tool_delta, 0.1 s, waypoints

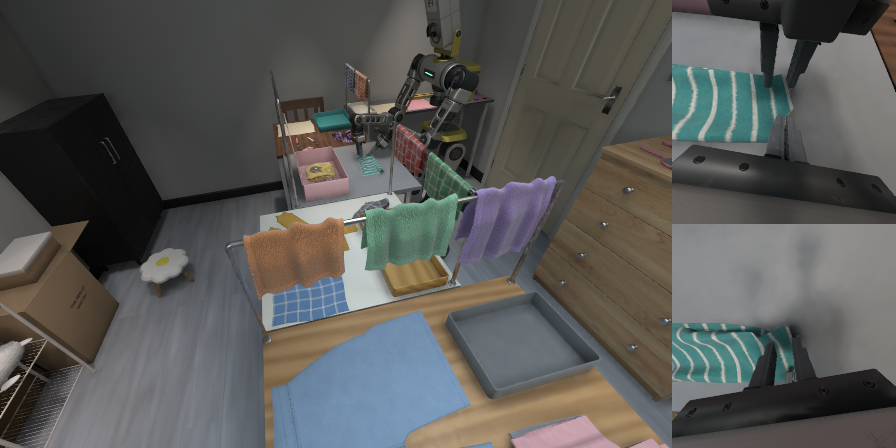R 100 771 1605, 10 99 -7, -34 10 94, 23. L 163 784 1626, -70 71 -9, -6 7 100, 2. Base. Camera 1583, -4 64 77, 100 6 0

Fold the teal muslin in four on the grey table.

R497509500 L500500500501501499501
